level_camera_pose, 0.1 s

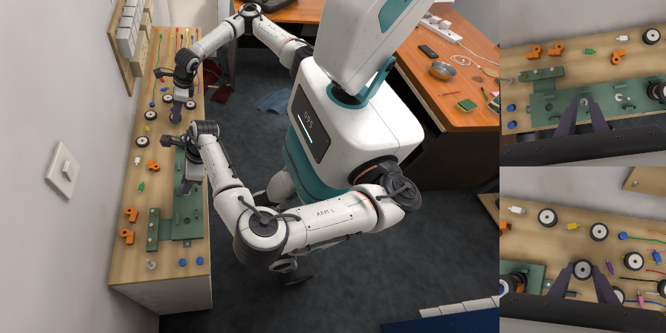R -218 766 760, -26 97 -3, -12 0 99, 46. L -129 731 421, -27 96 -3, -12 0 99, 26. Base. Camera 1617, 9 82 57, 99 -10 0
R445692440474597497488500599046 L468683355473596497488500599026 B500500500

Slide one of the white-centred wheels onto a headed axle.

R446681436474597497488500599036 L467673352474596497488500599026
